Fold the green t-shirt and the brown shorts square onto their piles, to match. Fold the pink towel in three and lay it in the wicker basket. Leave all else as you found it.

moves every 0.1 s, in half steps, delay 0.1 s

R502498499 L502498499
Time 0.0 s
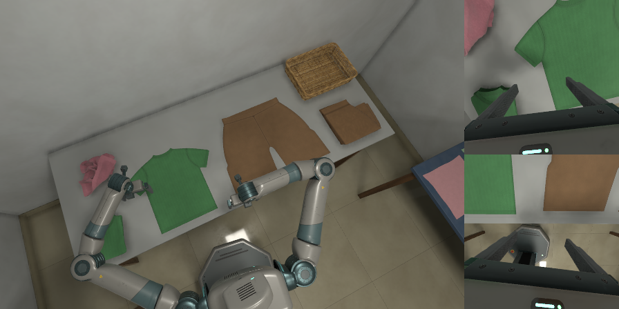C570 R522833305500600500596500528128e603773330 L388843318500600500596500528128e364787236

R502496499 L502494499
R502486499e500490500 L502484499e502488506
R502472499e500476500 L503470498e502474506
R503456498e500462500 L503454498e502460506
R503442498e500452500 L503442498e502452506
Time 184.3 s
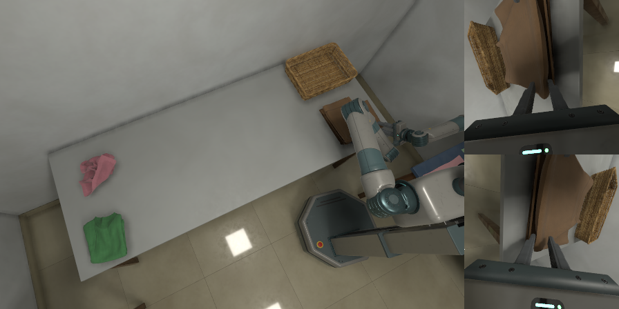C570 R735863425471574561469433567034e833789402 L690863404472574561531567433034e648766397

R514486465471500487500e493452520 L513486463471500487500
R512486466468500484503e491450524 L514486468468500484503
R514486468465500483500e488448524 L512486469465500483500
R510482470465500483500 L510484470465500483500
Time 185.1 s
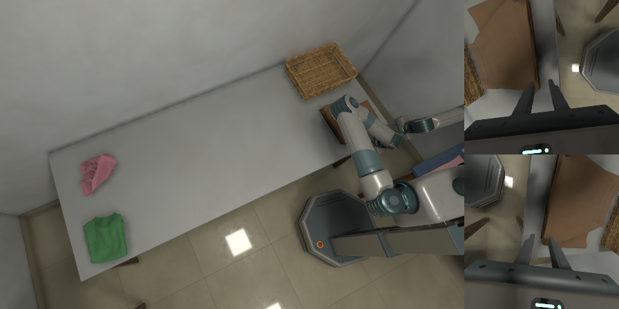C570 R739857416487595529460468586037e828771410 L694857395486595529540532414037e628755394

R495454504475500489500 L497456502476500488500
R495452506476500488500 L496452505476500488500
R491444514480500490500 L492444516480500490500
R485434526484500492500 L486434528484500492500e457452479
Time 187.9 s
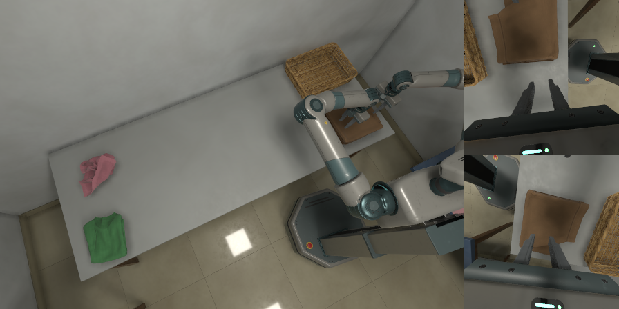C570 R699823433500600500453500588037e783747423 L656823410500600501547500412037e579735379

B513546513
B514550514
B514553516
B515556517
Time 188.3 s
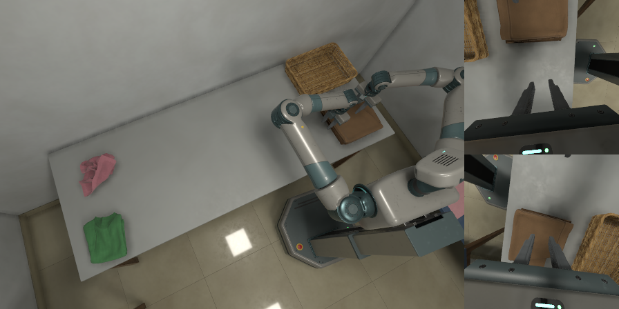C570 R672823432500600500449500586037e756747425 L630823407500600501550500414037e554735374

B515558517
B516561517
B517563519
B518565519
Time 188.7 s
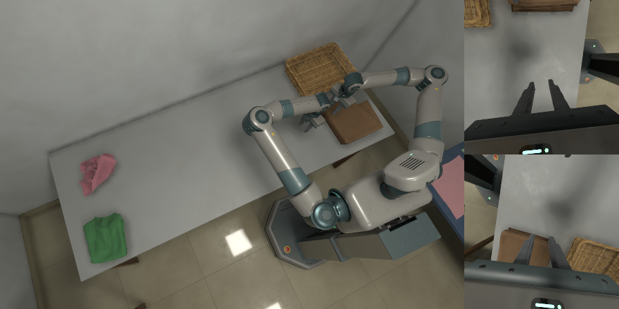C570 R638823429500600500445500584037e722747427 L597823402500600501555500416037e523735365

B518567520
B518570520
B519571521
B519572521
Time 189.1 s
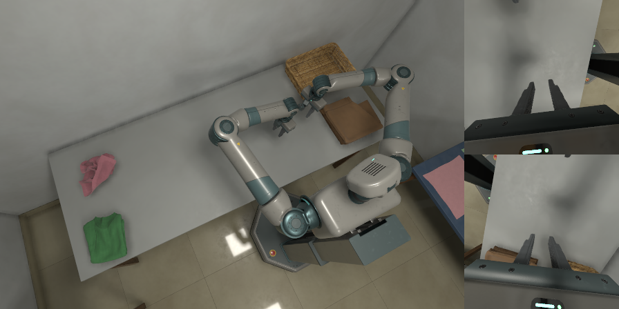C570 R605823425500600500441500581037e694747428 L565824396500600500559500419037e498735357

B519573522
B520575522
B520575522
B520576522
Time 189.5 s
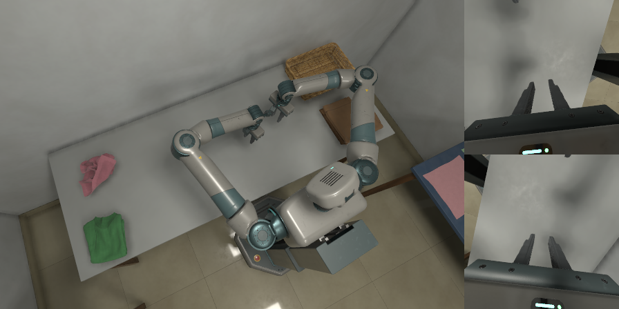C570 R564823418500600500436500577037e653747426 L526823386500600501564500423037e462735342

B520576522
B520576522
B520575522
B520575522
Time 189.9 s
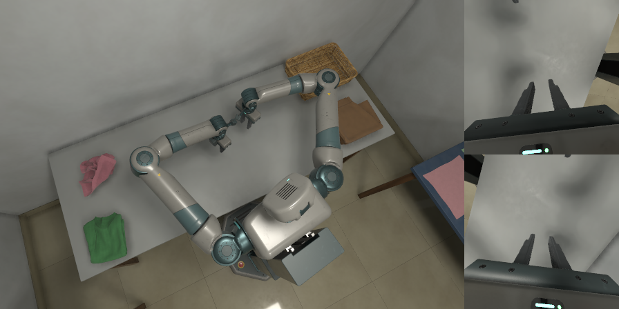C570 R522823407500600500431500572037e611747421 L487823373500600501569500428037e426735326

B520574521
R500498497 B519573521
B519572521
B518571521
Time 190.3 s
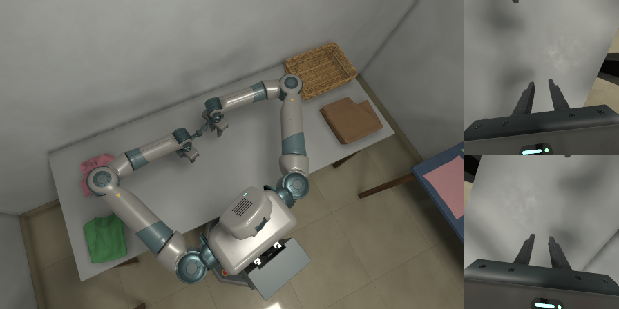C570 R483823395500600500426500568037e571747414 L450824359500600501573500432037e391735307

B518569520
B518567520
B518565519
B517563518
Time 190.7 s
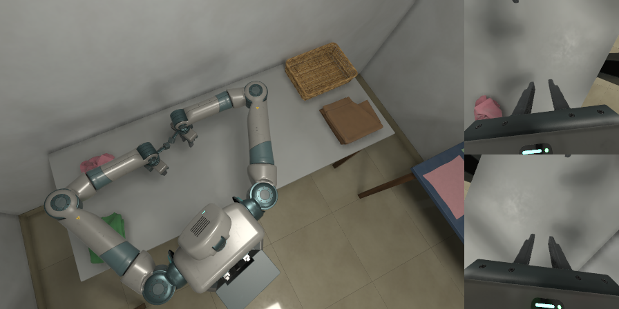C570 R447823380500600500423500563037e533747405 L416823342500600501577500437037e360735287

B516560517
B515557517
B515555517
B514552516
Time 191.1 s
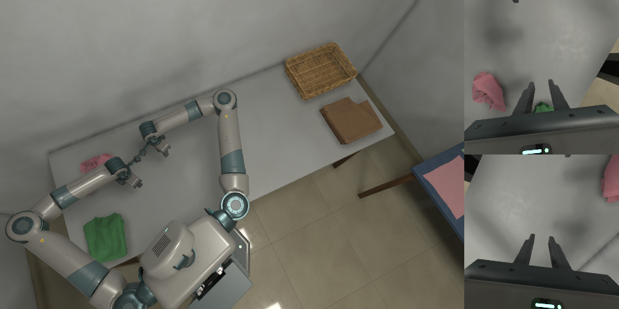C570 R413823365500600500419500559037e493747393 L384823325500600501581500441037e329735264

B513549514
B512545513
B512542512
B511538511
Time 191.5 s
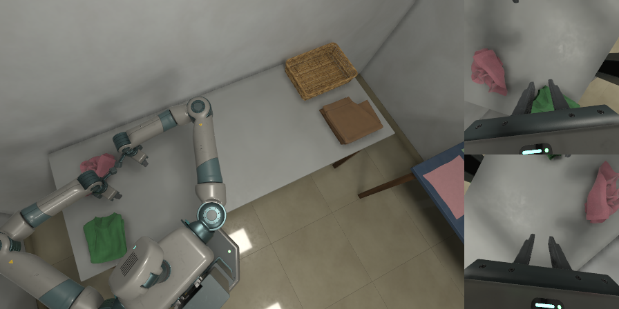C570 R390823353500600500417500556037e469747384 L363823312500600501583500444037e310735249

B510535510
B508531509
B507528508
B506523507
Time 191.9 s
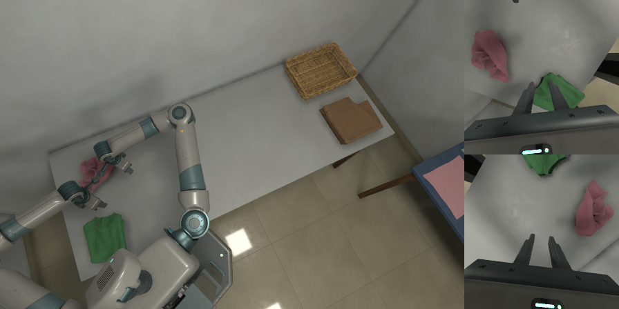C570 R375823344500600500415500553037e453747377 L348824303500600501585500447037e297735238

B506519506
B505515505
B503511503
B502507502
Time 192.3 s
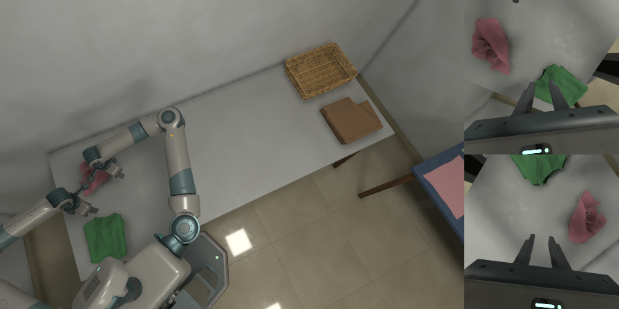C570 R367823340500600500415500552037e444747374 L341824298500600501585500448037e291735232

hold
hold
hold
hold
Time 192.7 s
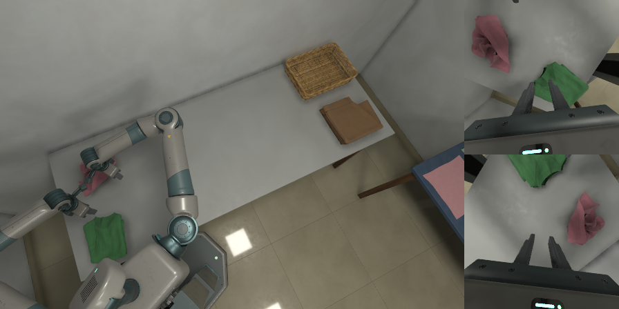C570 R366823339500600500414500552037e443747373 L341823297500600501585500448037e290735232

hold
hold
R481508514501486502500 L472520516502514499500
R462516536504472502505 L446542537502528499497
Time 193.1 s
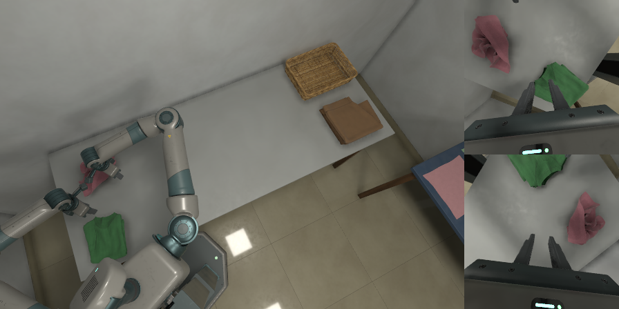C570 R365824340500600500414500550037e443747373 L340824298500600501584500446037e290736232

R445526550505462504500 L422560552502538496500
R439528555505458504500 L415564557503542498500
R440528554504458505500 L415564557505544496500e498562511
R441526555505458506505 L417562556503544498500e503556515
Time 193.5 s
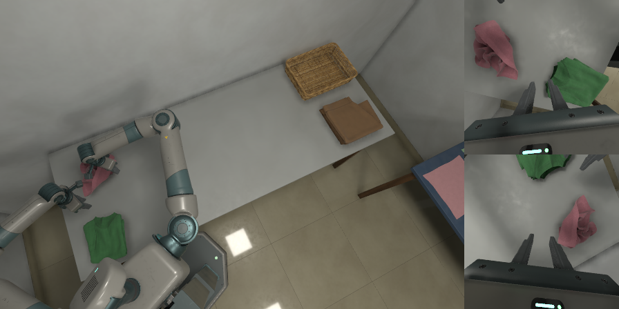C570 R356829349498600502404498529042e438751373 L326835308503600501570499428034e288746232

R443524554506458505500 L420562556503544498500e509558523
R443526554506458505503 L421562555504540499500e511562525
R441526555506458505500 L437560549506530498500e515556527
R440530554506458505500 L451556541506520498500
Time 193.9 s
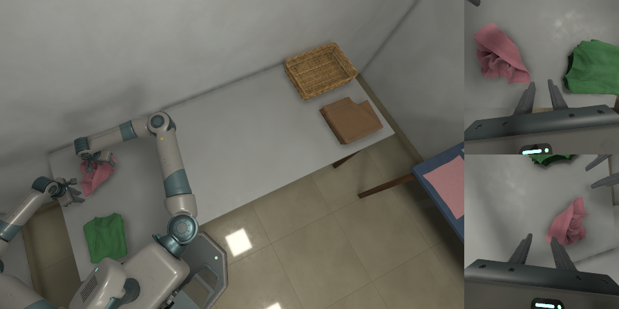C570 R347833358495600503400495507050e434753372 L314844316505600501553498415034e289753235

R441538551508460507500 L466550535504512499500
R441548548509460508504e455530486 L472548533504508499500
R443556547510462507500 L474548532503506500500
R442560545510462507500 L475548531503508498500
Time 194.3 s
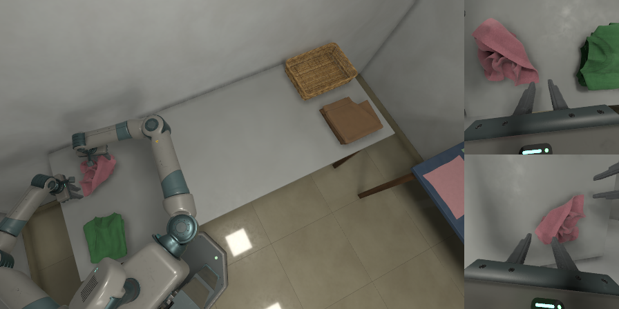C570 R336841368490599505402492480054e426758369 L307855323507600503545499411034e293763240

R442560545510462507500 L474548532503508498500
R444556541510464507500 L474546529503506498500
R460540530509474506500 L483532520
R479520513505486504503 L492516509501502502500
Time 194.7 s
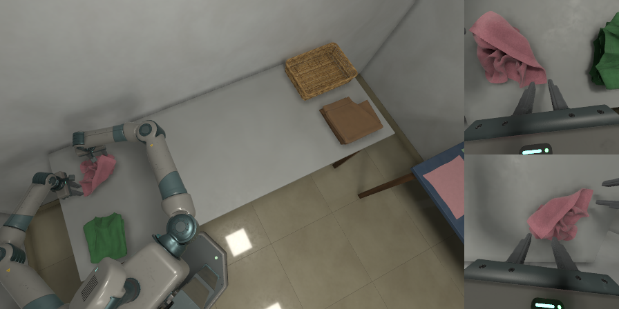C570 R327850375486599508408490462054e421764367 L303862328509600503542499409034e296769243

hold
R500496497 L502498496
hold
hold
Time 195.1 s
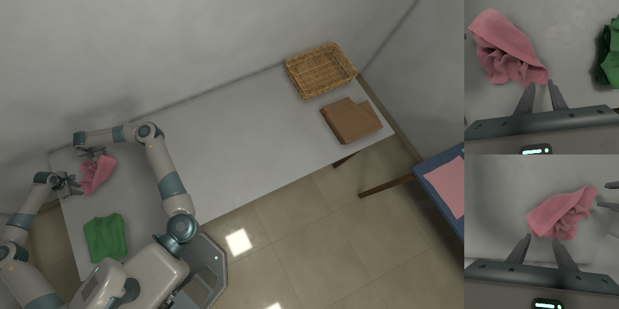C570 R326852376485599508410490458057e419766366 L303863329508600504541500409034e297771244

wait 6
R500496497
hold
hold
R507502500491498512500 L500504497
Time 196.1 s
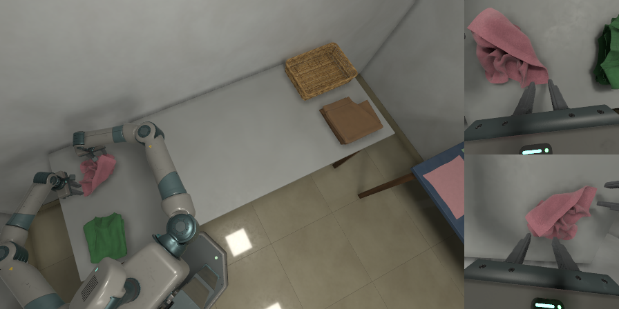C570 R326852376485599508410490458057e419766366 L303863329508600504541500409034e297771244

R511506502484498522500 L500512497500500503500
R519510509477498529500 L500518497498500504500
R520510507475496533500 L502520499
R519510509475496533500e576540516 L500520497498500504500e515510514
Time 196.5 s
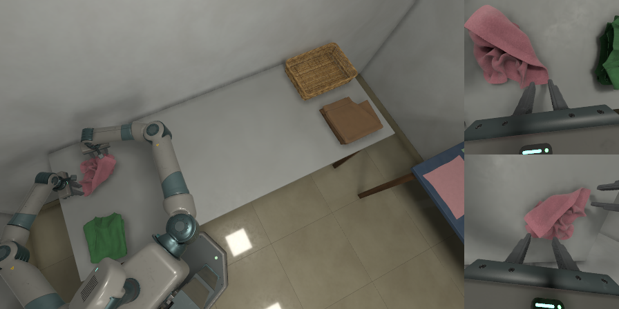C570 R328853377471596497413473459057e430771370 L303866329506600503541500409034e298772245

R518510507475496533500 L499520496499500506500
R515508507475498533500 L499518496499500506500
R518510507475498533500 L499520496499500506500
R518508507475498533500 L500520497498500504500
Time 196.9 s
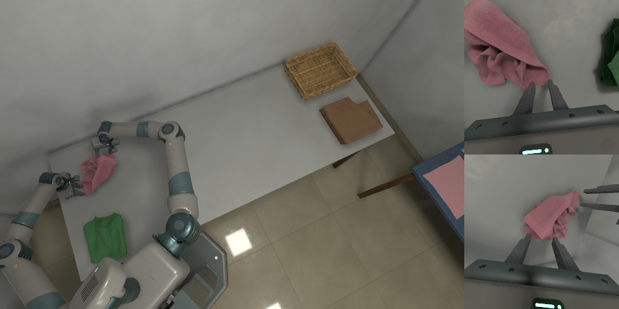C570 R330856378453587483421450463057e443778372 L303870329503600502541500409034e299773247

R515510507476496532500 L500520497498500504500
R504516502483498527500 L499520496498500504500
R491522494488498521500 L501520494498500504500
R481526487492500516500 L501518494
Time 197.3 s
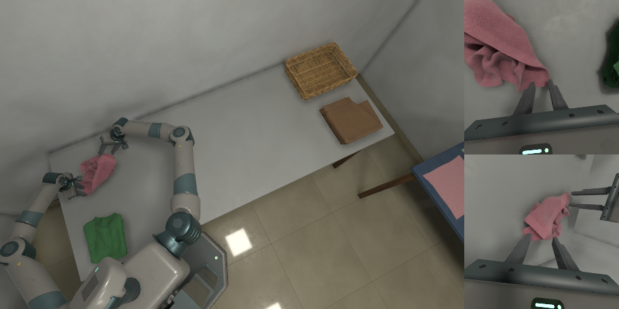C570 R332859380440575473431434469057e451787370 L303874329501600500541500409034e301775248

R477528485495500514500 L499516496500500503500
R478526487 L500514497
R481522487 L500512497
R482518489 L500512497
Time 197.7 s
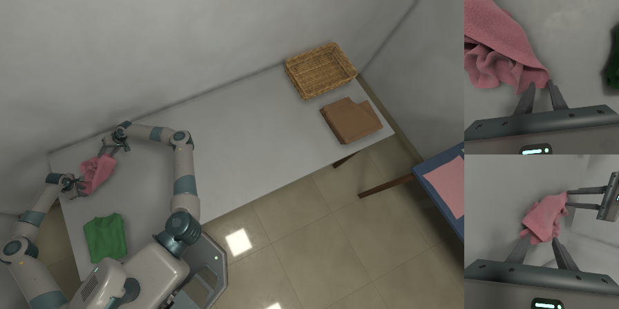C570 R328863378436571471435430470057e449792368 L303876329500600500541500409034e302777249

R483518487 L500512497
R487512489500500500500
hold
hold
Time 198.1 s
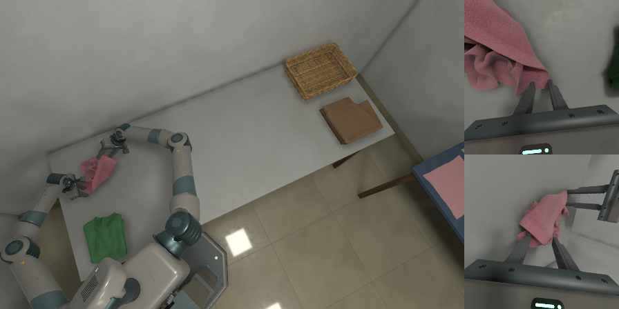C570 R325866376436571471436429470057e446795367 L303878329500600500541500409034e302778249

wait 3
R499496498500500500487
R498496497500500500473
R498494497
R496496495500500500460
R496494495500500500460e490494500
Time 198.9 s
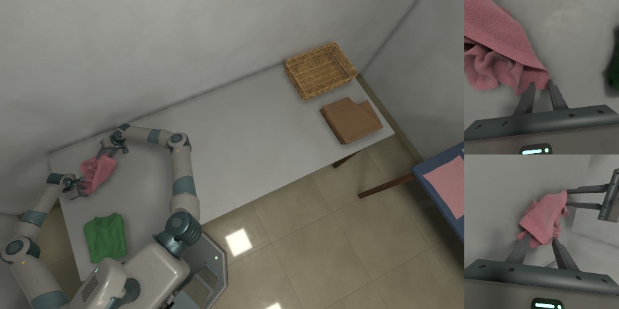C570 R325866376436571471436429471057e446795367 L303878329500600500541500409034e303778249

R498496494500500500460
R499496496500500500470 L501504494500500500492
hold
R500498497500500500497 L501504494
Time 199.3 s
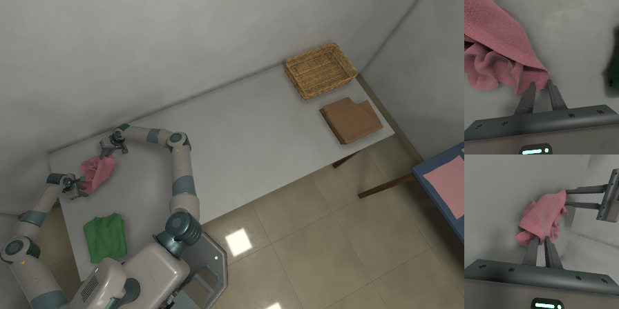C570 R325865376436571471436429471010e445794367 L303878329500600500541501409027e302778249

hold
L501504494499500498496
hold
hold
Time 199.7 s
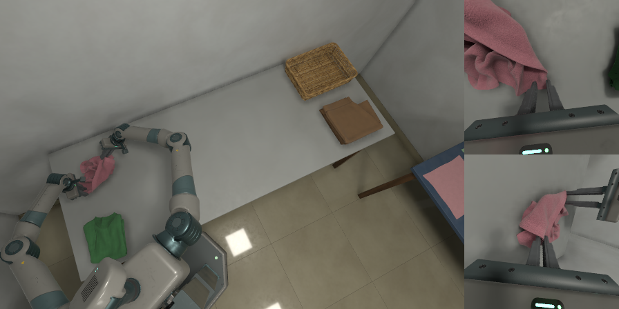C570 R325865376436571471436429471007e445794367 L303878329500600501541501409023e302778249

hold
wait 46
L501504494500500500493
hold
hold
